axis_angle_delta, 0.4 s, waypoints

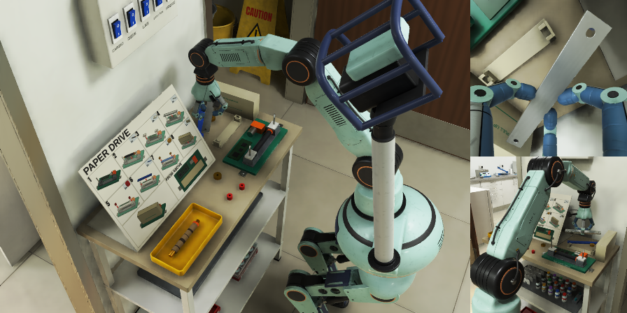R 548 -100 79, 1 0 -100, 97 25 1, 27, tips 0 -26 133, 16 12 130, -15 12 130. Base. Camera -7 1120 1272, 24 -65 -72, -94 -34 0

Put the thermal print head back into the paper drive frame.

position: -13.6 1.2 4.7; rotation: -0.01 0.03 -1.00 16.9; gripper: 1.2; thumb: 0.0 0.7 -0.4; index: -0.3 -0.4 -0.2; middle: 0.3 -0.4 -0.2
